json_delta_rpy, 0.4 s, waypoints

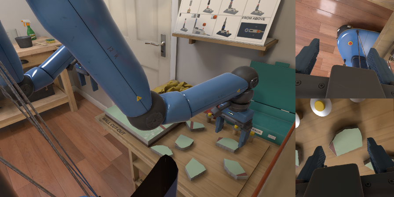R 502 -426 862, 0 0 -100, -29 -96 0, 83. L 400 259 912, 0 0 -100, 0 -100 0, 94. Base. Camera -60 -523 1318, 66 56 -50, 63 -78 -4

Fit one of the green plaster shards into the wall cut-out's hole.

{"right": {"position": {"x": -0.5, "y": -0.7, "z": -23.0}, "rotation": {"roll": -0.1, "pitch": -0.1, "yaw": 0.0}}, "left": {"position": {"x": 0.0, "y": 0.8, "z": -0.2}}}
